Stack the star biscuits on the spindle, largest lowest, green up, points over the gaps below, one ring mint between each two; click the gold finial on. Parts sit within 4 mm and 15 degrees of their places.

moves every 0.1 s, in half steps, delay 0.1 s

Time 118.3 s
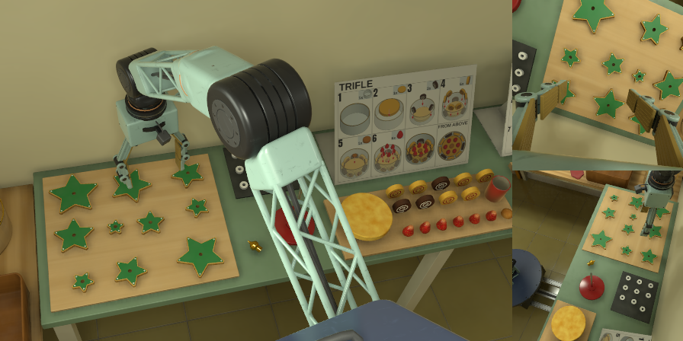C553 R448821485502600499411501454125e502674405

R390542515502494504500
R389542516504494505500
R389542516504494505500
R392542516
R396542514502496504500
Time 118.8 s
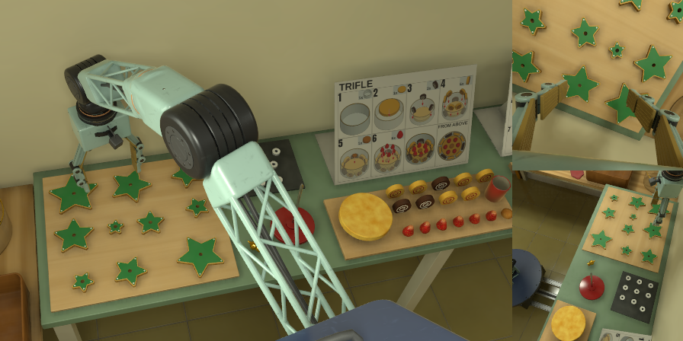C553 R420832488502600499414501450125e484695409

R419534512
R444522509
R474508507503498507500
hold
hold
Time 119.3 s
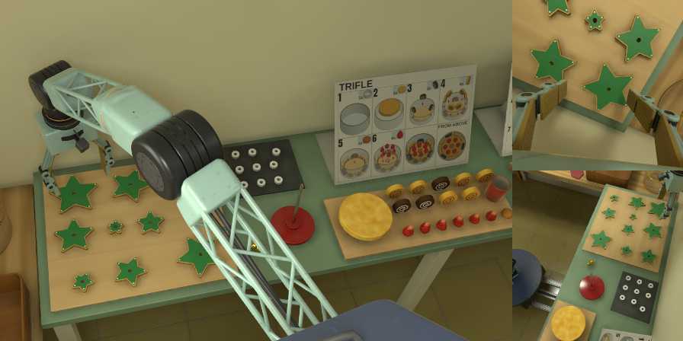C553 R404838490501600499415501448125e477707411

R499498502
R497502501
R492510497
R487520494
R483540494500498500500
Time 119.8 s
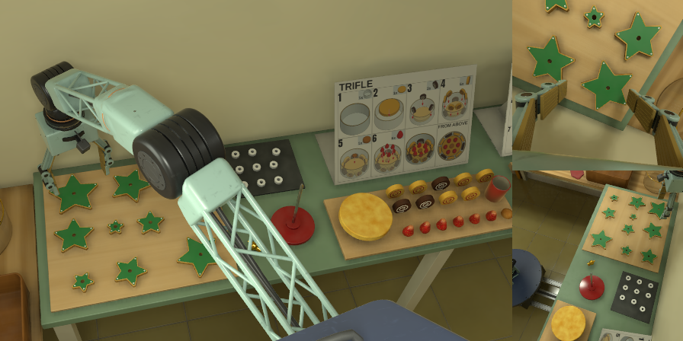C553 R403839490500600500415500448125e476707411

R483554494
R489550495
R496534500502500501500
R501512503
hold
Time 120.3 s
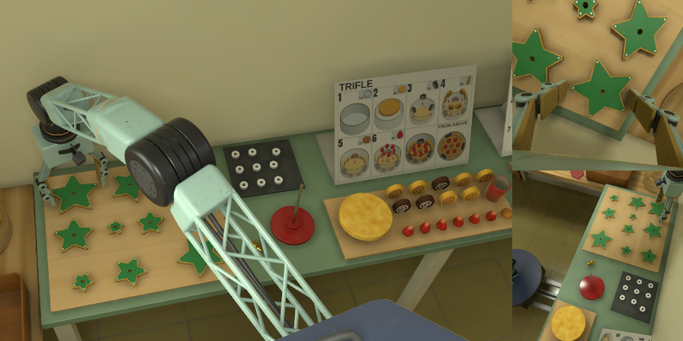C553 R400849489500600500415500447125e473714412

hold
hold
hold
R501500498500500500484
hold
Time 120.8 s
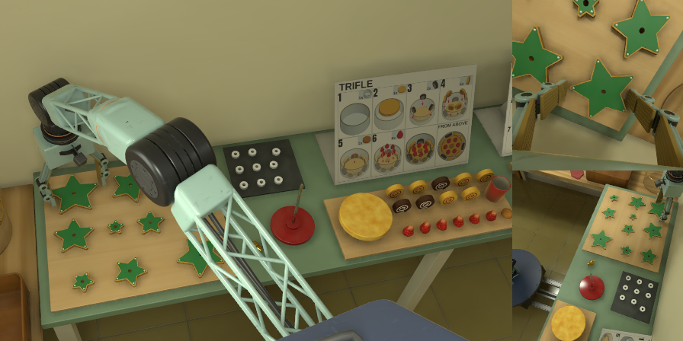C553 R401850489500600500415500447125e474713412

R500500500
hold
R500498500
R500484500
R508466498500500500496
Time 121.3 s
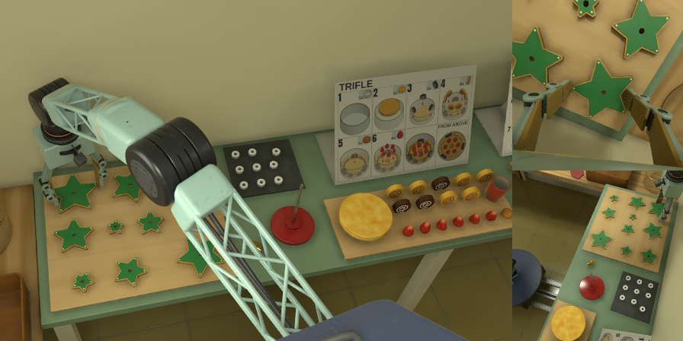C553 R401849489500600500415500447112e474713411

R537452495
R568450491
R590450489
R600452489498504499500
R606454490497506498500
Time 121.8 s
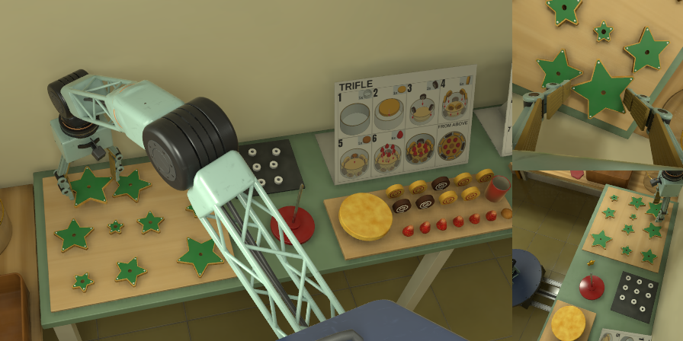C553 R418837487498600502415499448112e486692408

R607456489496506495500
R607456489496506495500
R606456488496508495500
R607456489498510496500
R606458488498510496500
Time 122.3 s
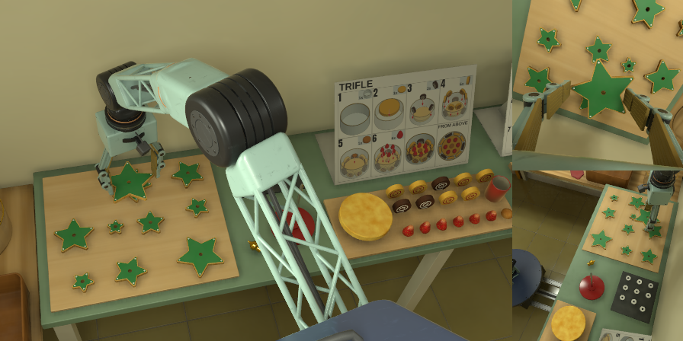C553 R442827484498600501412499453112e499676405

R606456488498510496500
R606456490496510495500
R606456490495510497500
R606456490495510497500
R607456489498510496500
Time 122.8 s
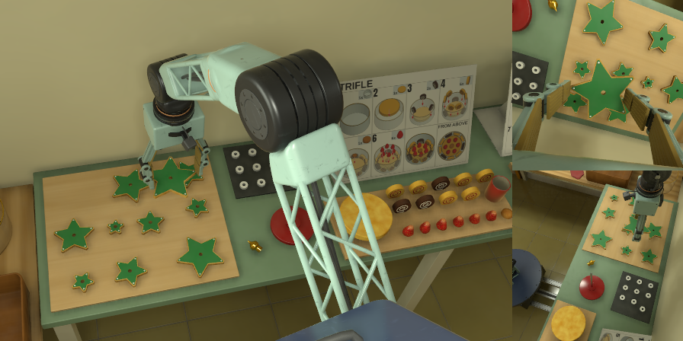C553 R472814481498600501408498462112e521657399

R607456489498510496500
R605458489498508496500
R606458490498508496500
R607462489498508496500
R610466488498510496500
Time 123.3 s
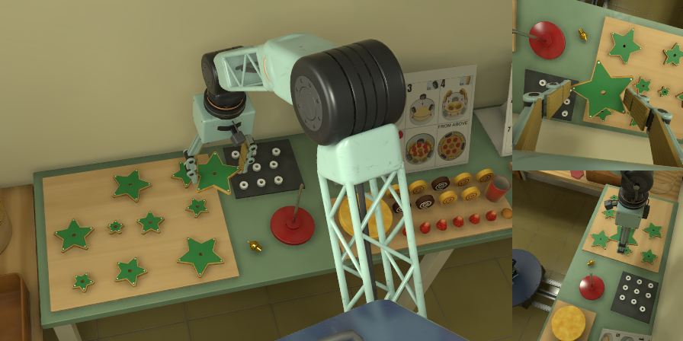C553 R500804477498600501405498469112e538645391

R612476489498508496500
R614482490498508496500
R614492490498506496500
R615496489498506496500
R614502490
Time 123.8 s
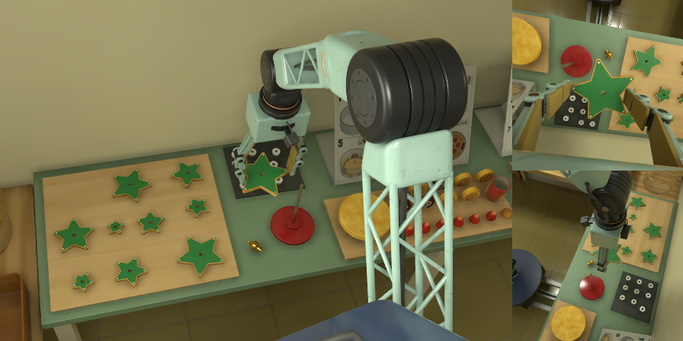C553 R529800474498600501403498475112e554638387

R606502490
R585502491
R558502495
R527502499
hold
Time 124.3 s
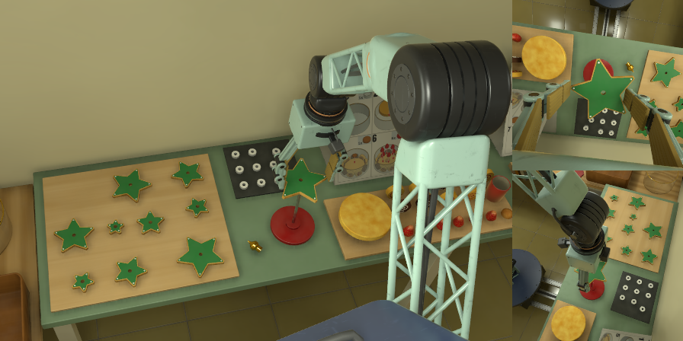C553 R548800472498600501403498476112e563636385

hold
hold
R502500501
hold
R502500501
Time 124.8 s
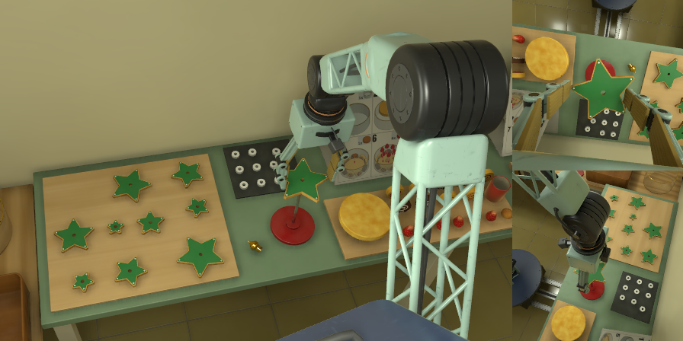C553 R548800472500600500403500476112e563636385

R502500501
hold
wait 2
R500508500500498500500
R501518498
R500534500500498500500
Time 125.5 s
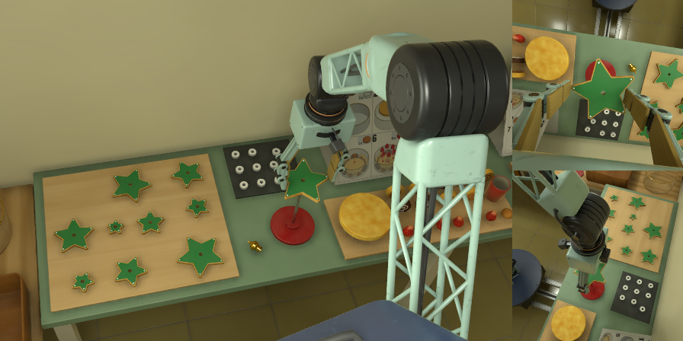C553 R548801472500600500403500475112e563636386

R500546500
R499564502
R500576500
R500586500
R500588500
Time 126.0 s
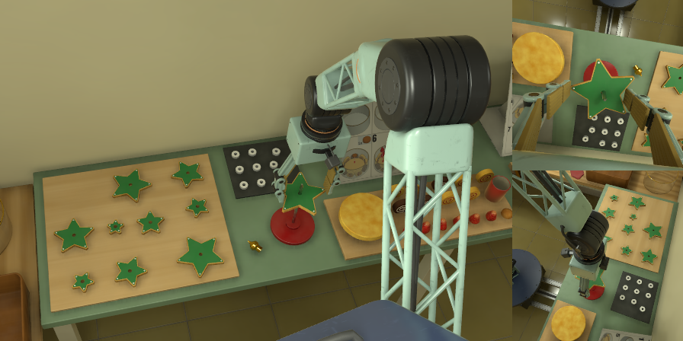C553 R548819472500600500403500474112e561644397

R499586502
R500584500
R502582501
R501578503
R499560502
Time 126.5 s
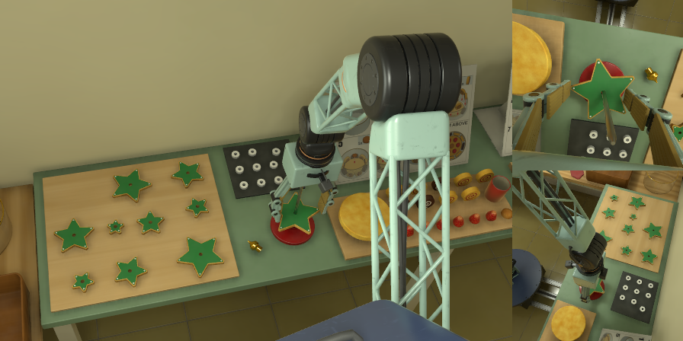C553 R548841472500600500403500474112e559656411

R499536502
R500514500
hold
hold
R500502500500500500510
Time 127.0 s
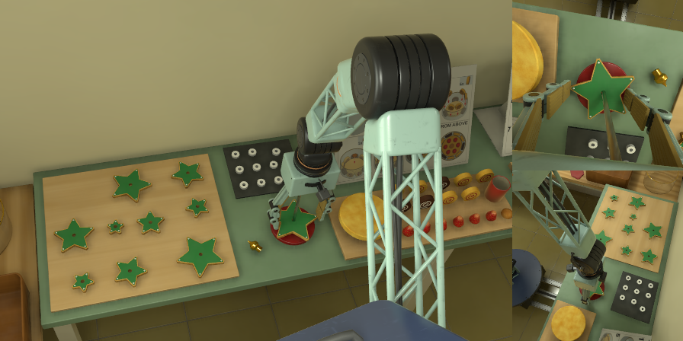C553 R548846472500600500403500474112e558659414

hold
hold
hold
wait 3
R500498500
R499490502
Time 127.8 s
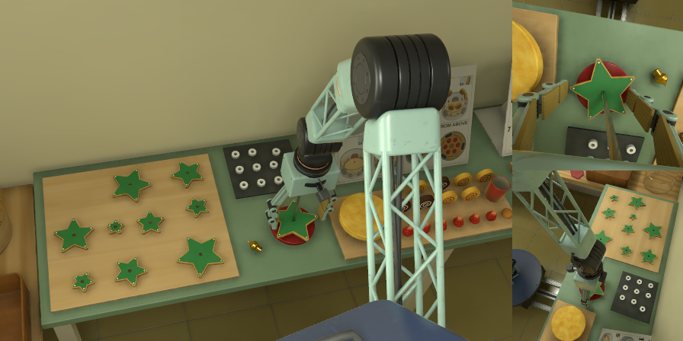C553 R548846472500600500403500474122e558659414

R499476502
R496466514
R489466536
R479472565
R471480586498502499500
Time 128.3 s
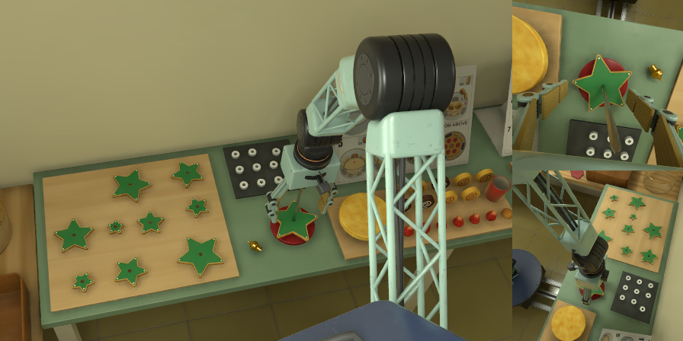C553 R546839477499600501403500474122e558657412

R469484596
R467488598
R472490584
R478492560
R487496535
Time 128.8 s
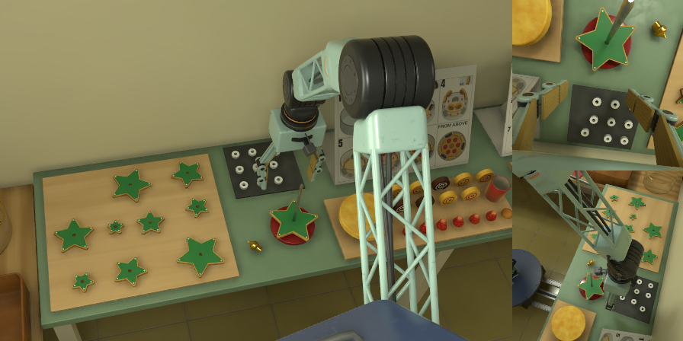C553 R540836498500600498403500475122e554665420

hold
hold
R500500500
hold
R499504502500502500460
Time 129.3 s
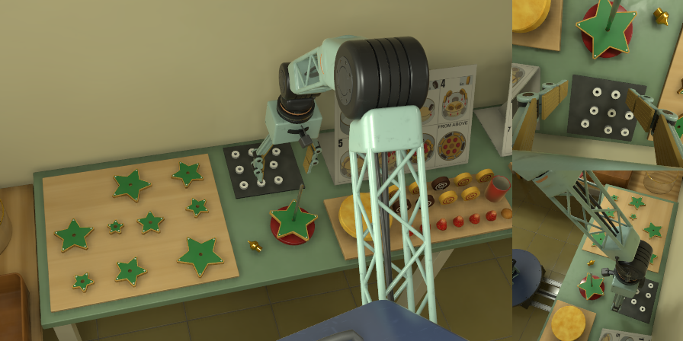C553 R538835502500600500403500475122e554666421

R498508506500502500460
R497514512500500500460
R496516514500500500460
R494516513500500500460
R495518511502500501460
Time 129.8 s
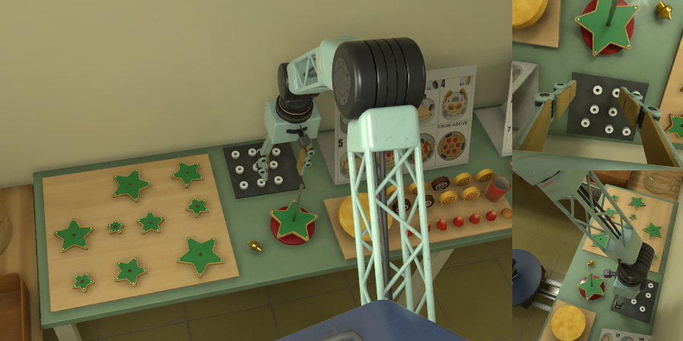C553 R537838505500600499403500476076e553670424

R498520511502500501466
R499520509
R497518508
R497520505
R499522502
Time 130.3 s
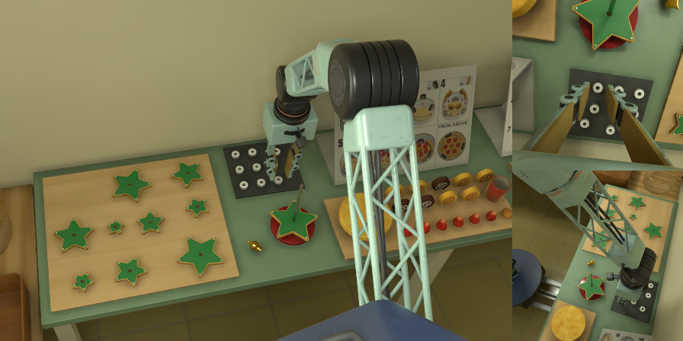C553 R537843507500600500403500476035e552674427

R500522500
R500520500
R500520500
R500516500
hold
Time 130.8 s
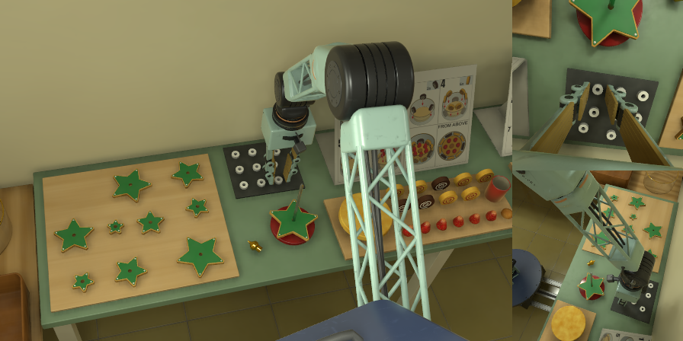C553 R536848507500600500403500476035e552677429

hold
hold
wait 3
R498500499
hold
hold
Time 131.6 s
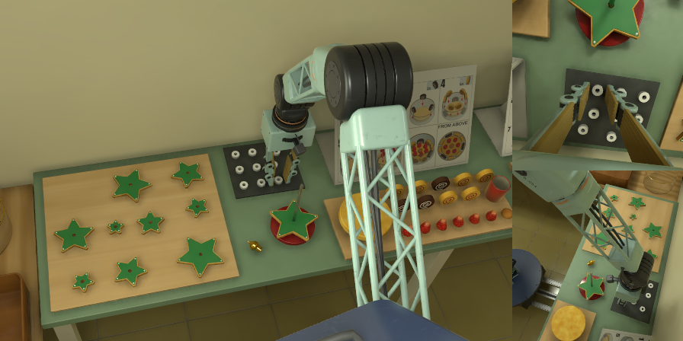C553 R536849507500600500403500476035e552677429

hold
R500500500500500500483
hold
hold
hold
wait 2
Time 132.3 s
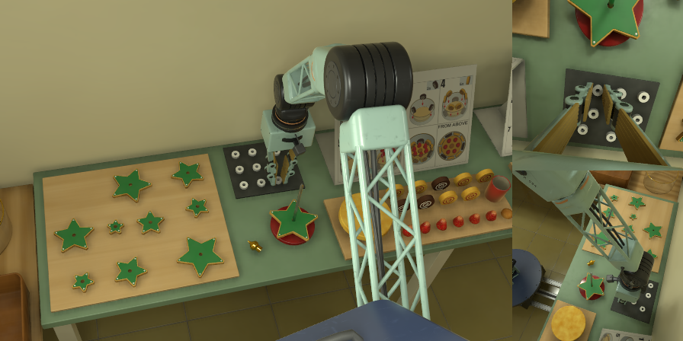C553 R536849507500600500403500476021e552677429

R500496500500500500496
R500480500
R502458497
R504426486
R507402471
R508388462
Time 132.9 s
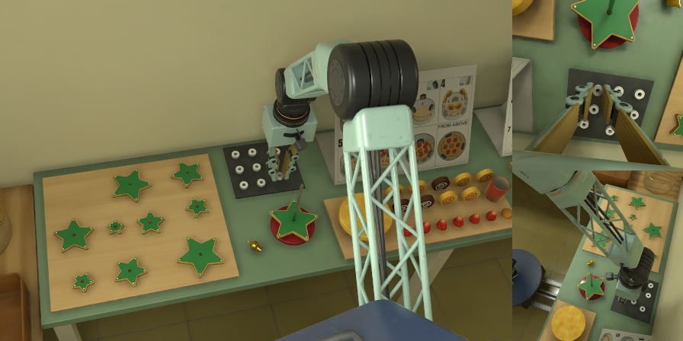C553 R537838505499600501403500476021e553667421

R510388459
R510390459
R512390455
R513396447
R516410432
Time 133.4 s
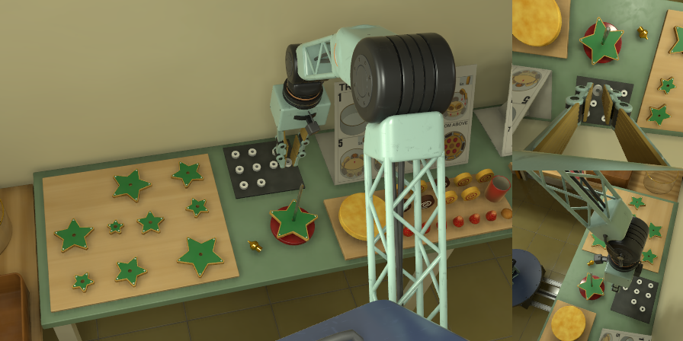C553 R539809494499600502403500476021e558647401

R522440412
R525472399
R522498414
R513504439
R507506471
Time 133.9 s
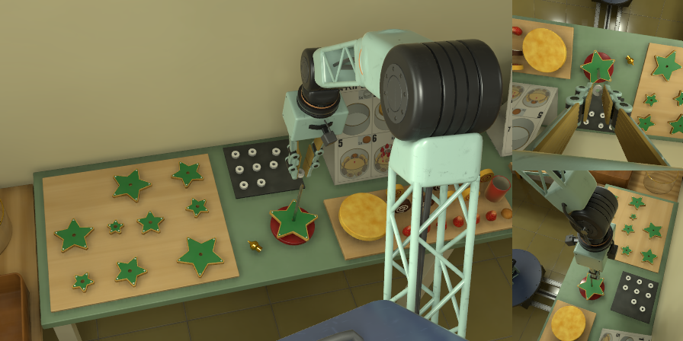C553 R545799473499600503403500476021e561635384

R502504489
hold
hold
R500508500
R500518500
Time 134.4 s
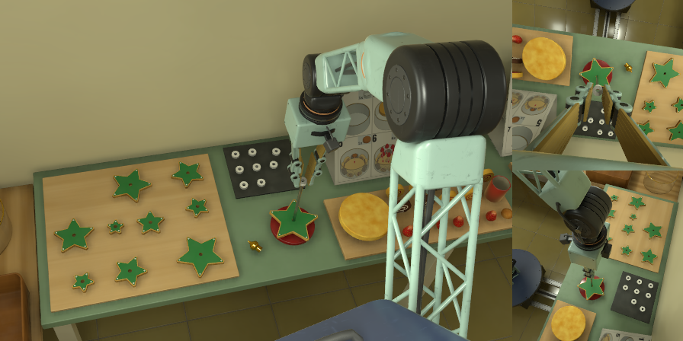C553 R545799471500600500403500476021e561636384

R500530500
R500540500
R500560500
R499576502
R500584500
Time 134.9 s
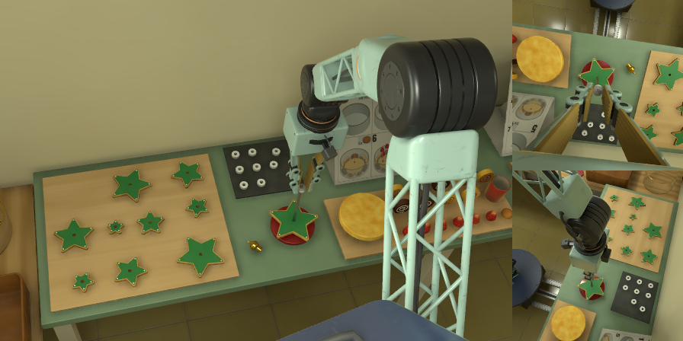C553 R545810471500600500403500476021e560641393

R500584500
R500584500
R500584500
R500582500
R500574500
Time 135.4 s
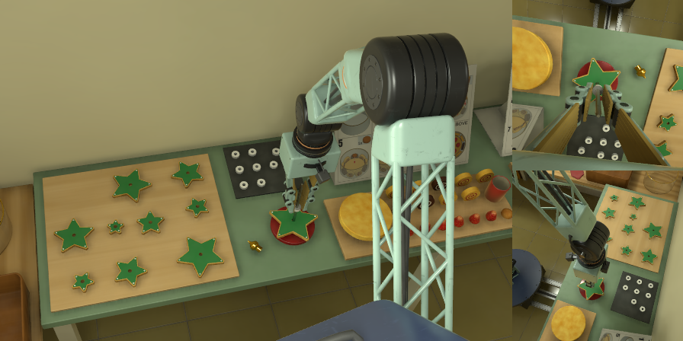C553 R545832471500600499403499476022e557652406

R500554500
R500534500
R500514500
hold
R500502500500500500504
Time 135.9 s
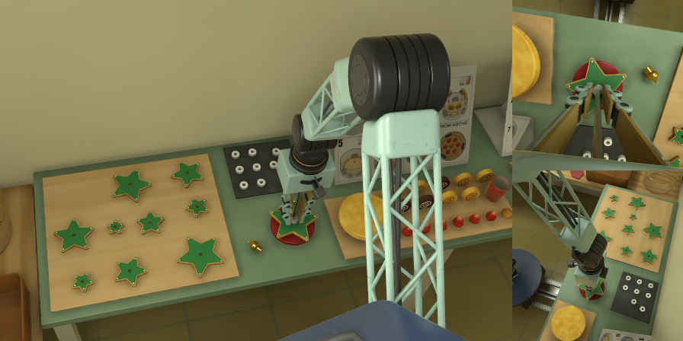C553 R545843471500600500403500476022e556656411

hold
hold
hold
hold
R500502500500500500540
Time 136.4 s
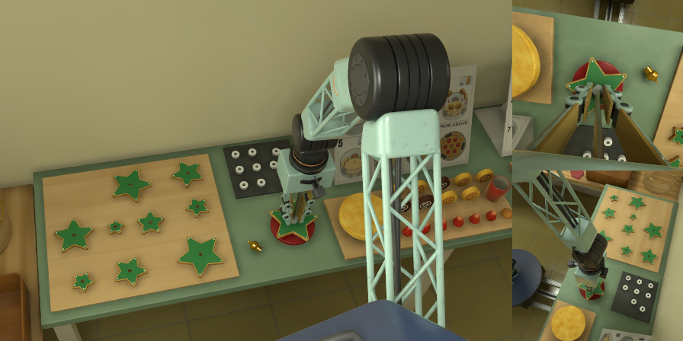C553 R545843471500600500403500476022e556656411

R500502500500500500540
R500502500500500500540
R500500500500500500540
R500500500500500500540
R500500500500500500540
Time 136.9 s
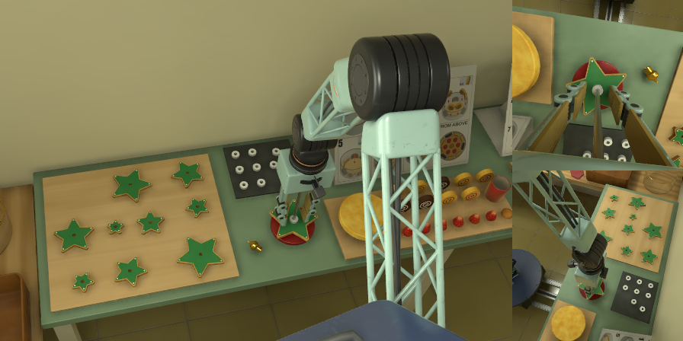C553 R545843471500600500403500476064e556657411

R501500498500500500540
R500500500500500500533
R500500500
hold
hold
